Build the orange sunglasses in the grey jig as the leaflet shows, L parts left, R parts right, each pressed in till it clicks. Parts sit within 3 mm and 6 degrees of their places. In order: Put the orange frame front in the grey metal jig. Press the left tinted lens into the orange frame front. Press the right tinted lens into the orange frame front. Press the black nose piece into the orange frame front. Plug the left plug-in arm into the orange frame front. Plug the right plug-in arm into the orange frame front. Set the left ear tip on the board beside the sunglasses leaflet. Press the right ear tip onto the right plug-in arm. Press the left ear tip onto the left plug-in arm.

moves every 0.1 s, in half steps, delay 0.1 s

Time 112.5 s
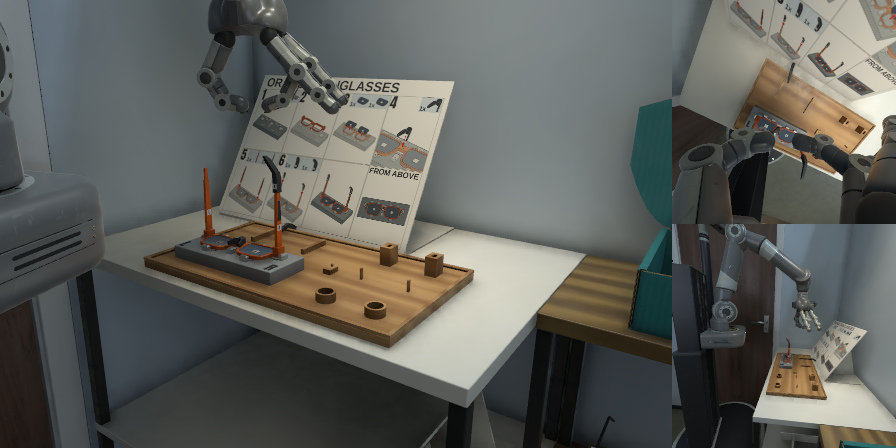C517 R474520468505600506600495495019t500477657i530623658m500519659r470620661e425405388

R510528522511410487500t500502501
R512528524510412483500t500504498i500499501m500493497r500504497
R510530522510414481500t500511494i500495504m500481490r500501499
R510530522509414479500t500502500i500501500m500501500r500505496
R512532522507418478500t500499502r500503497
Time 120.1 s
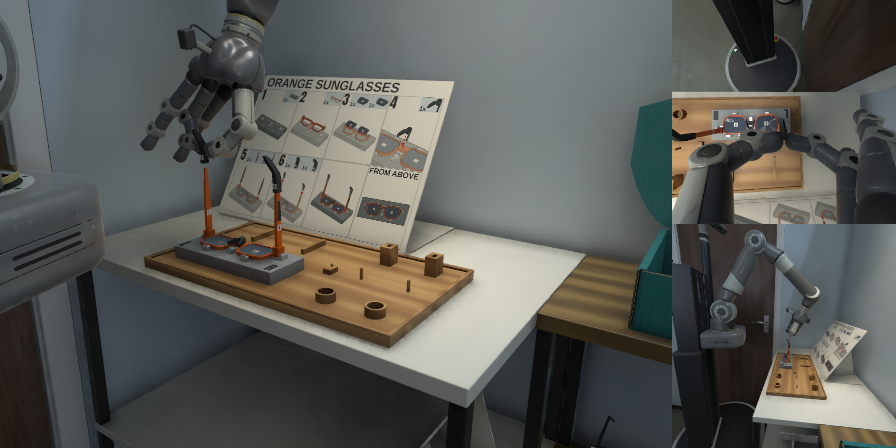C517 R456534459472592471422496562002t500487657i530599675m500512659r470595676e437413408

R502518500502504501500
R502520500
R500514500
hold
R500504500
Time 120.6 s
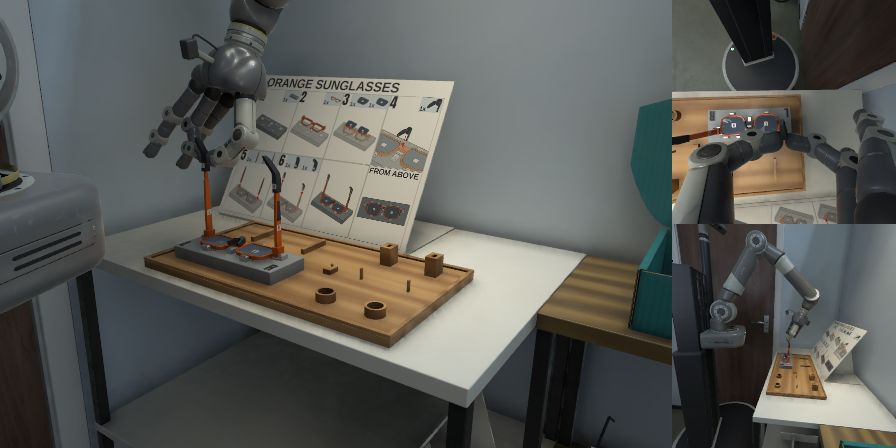C517 R456537459471592472423495564002t500487657i530599675m500512659r470595676e438414409

hold
hold
R498504499503496495500
R498506499506492492500
R498510499507494494500
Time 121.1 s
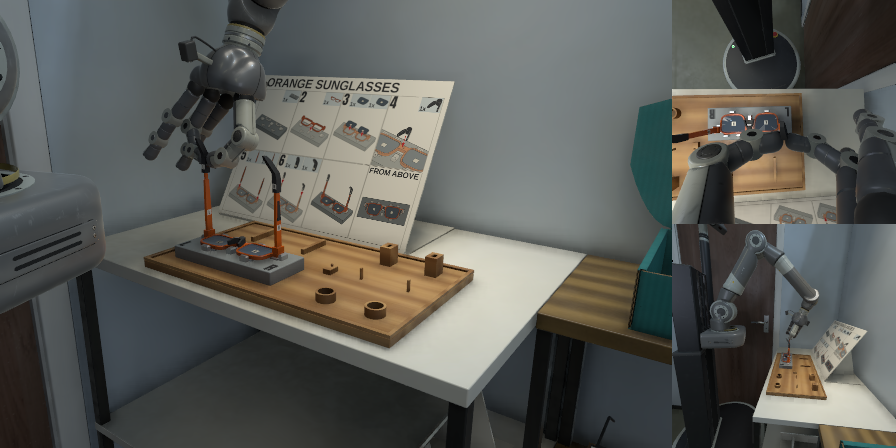C517 R456538459474593473422496562002t500487657i530599675m500512659r470595676e437414409

R500512500503498497500
hold
R500506498
hold
hold
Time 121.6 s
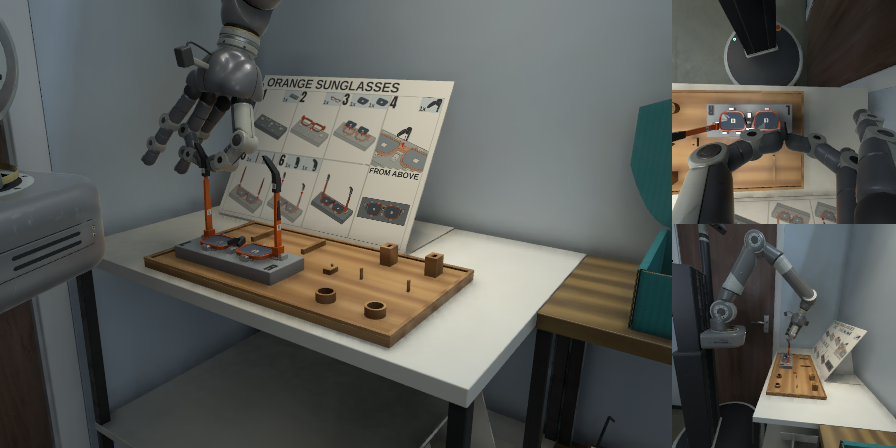C517 R456539459476594475421496561002t500487657i530599675m500512659r470595676e436413408

R500510500
R500516500
R500522498
R500524498
hold
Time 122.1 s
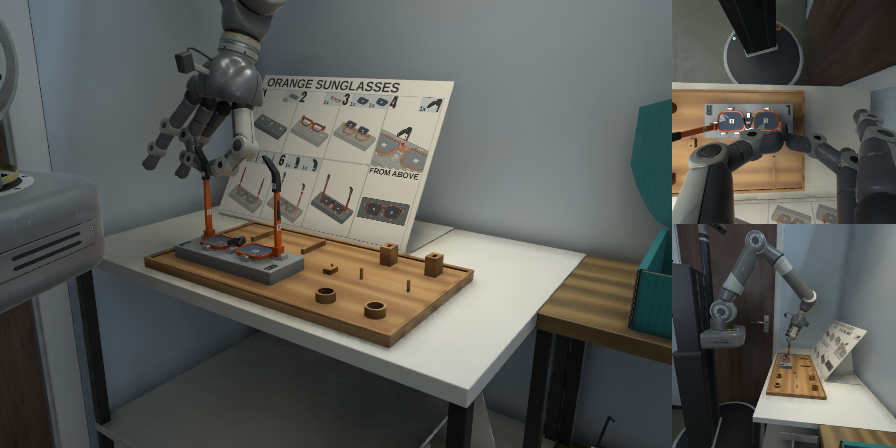C517 R456542459476594475421496561002t500487656i530599675m500512658r470595676e437414409

hold
R500502498
R500494498
R500494498
hold
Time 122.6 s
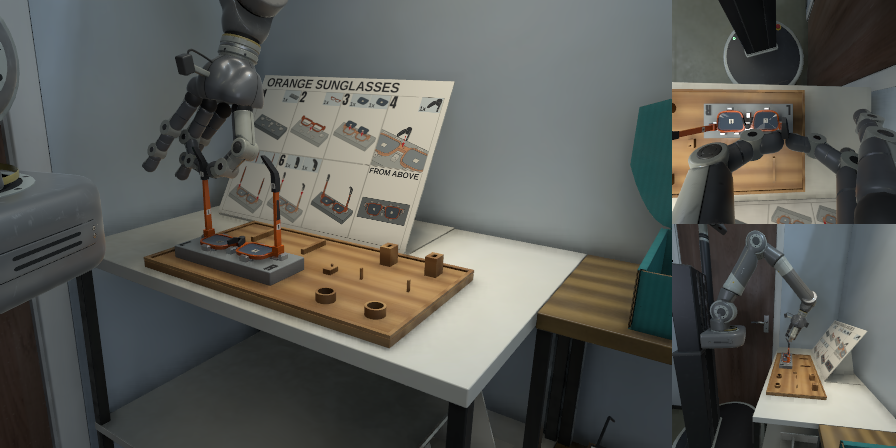C517 R456542459476594475421496561001t500487657i530599675m500512659r470595676e437414409

Rt500506497i500500499m500490496
Rt500503498m500494497r500499500
Rm500495498
Rt500501499i500501500m500498499r500501500
Rt500499500m500501500r500501500
Rt500498500m500502500
Rt500497500i500499501m500504500
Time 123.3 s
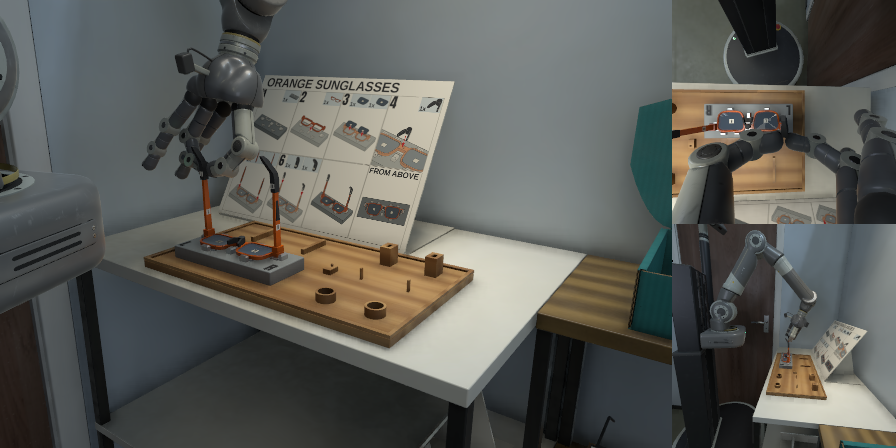C517 R456541459476594475421496561003t500486657i530599675m500512660r470595676e437414409

Rt500495500m500505500
Rt500487501i500512493m500512500r500514492
Rt500481501i500519488m500517500r500520489
Rt500484501i500517488r500520488
Ri500513490m500509500r500516489
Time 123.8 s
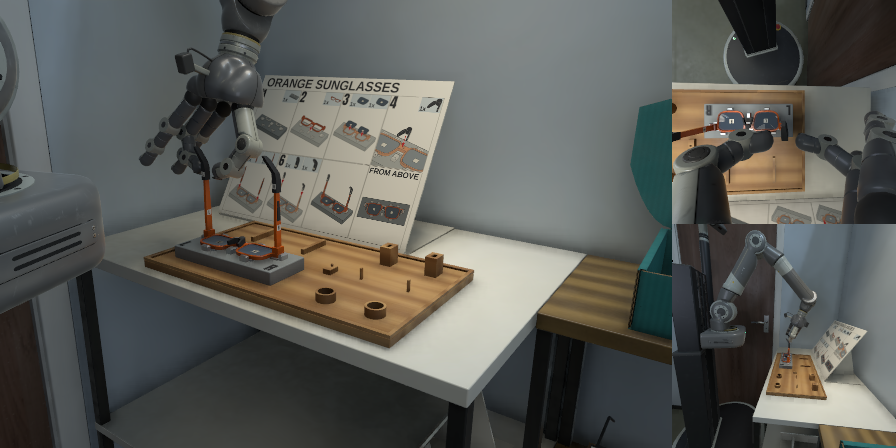C517 R456541459476594475421496561032t500472658i530613667m500527660r470611668e437414409

Rt500495501i500509493r500510492
Rt500498500i500506495r500506494
Rr500503497
R500496500i500502498
R503488503r500502499
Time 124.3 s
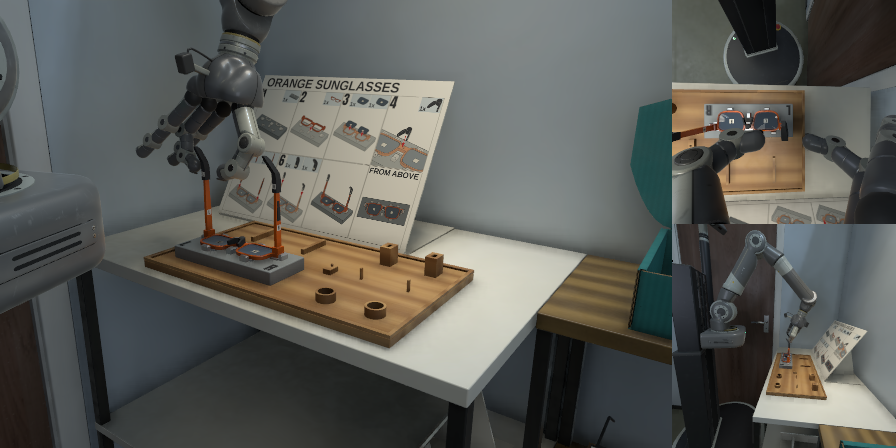C517 R456541459476594475421496561045t500465658i530623658m500533660r470623658e437414409

R506476507
R508466508i500503498
R505460503
R496456493i500502498
R481446472
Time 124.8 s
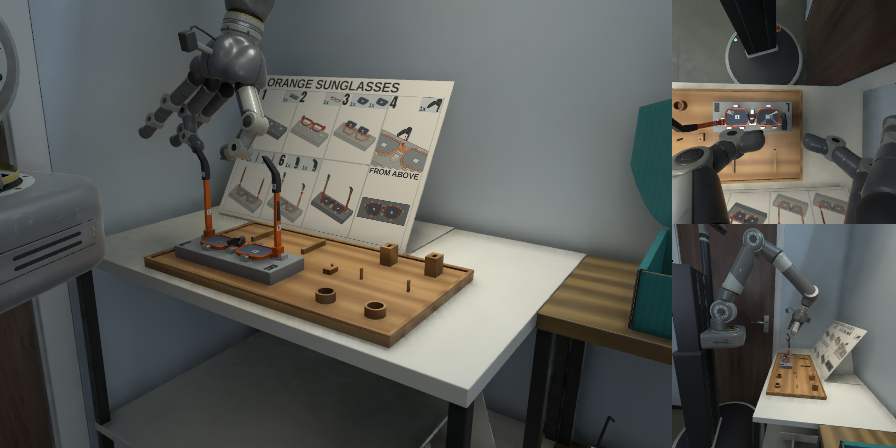C517 R457533460476594475421496561045t500465658i530624657m500533660r470625657e436412406

R468440456
R469452458
R475470467
R484484479
R491490490
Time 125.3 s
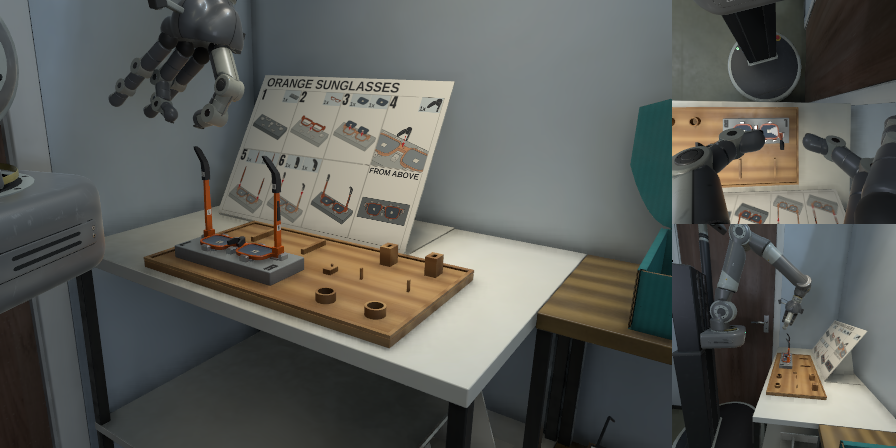C517 R450521450476594475421496561045t500465658i530625656m500533660r470625657e430406391

R497496495
hold
R500500500
hold
hold
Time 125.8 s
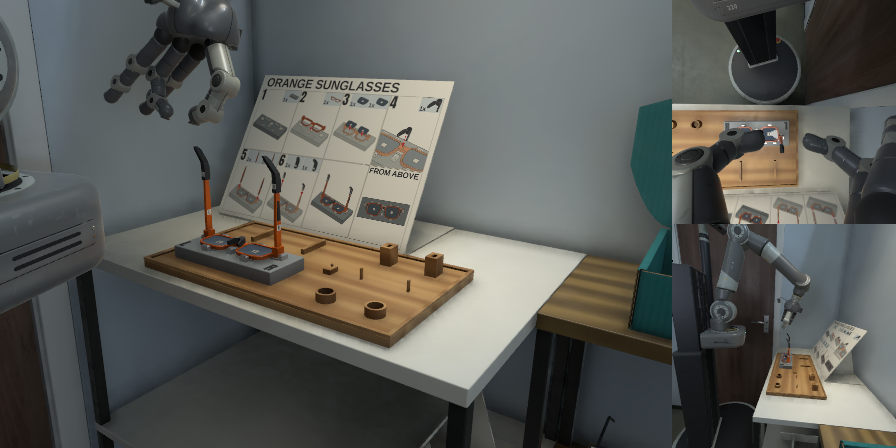C517 R450520449476594475421496561045t500465658i530625656m500533660r470625657e429406390

hold
hold
hold
hold
hold
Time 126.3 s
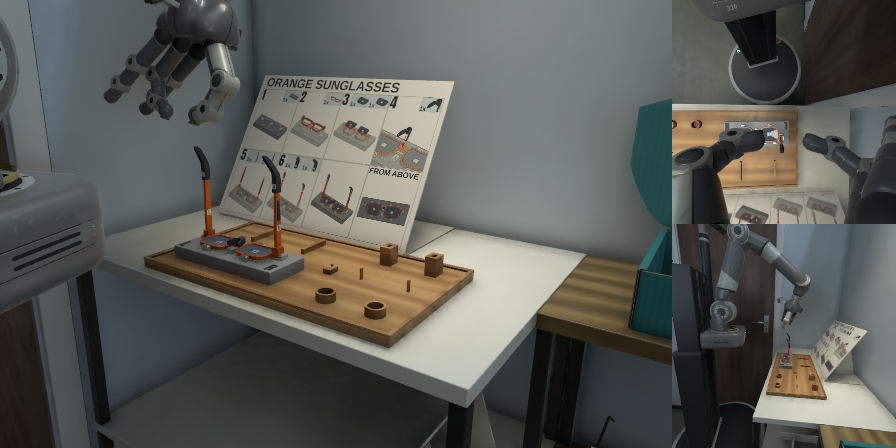C517 R450520449476594475421496561045t500465658i530625656m500533660r470625657e429406390

done
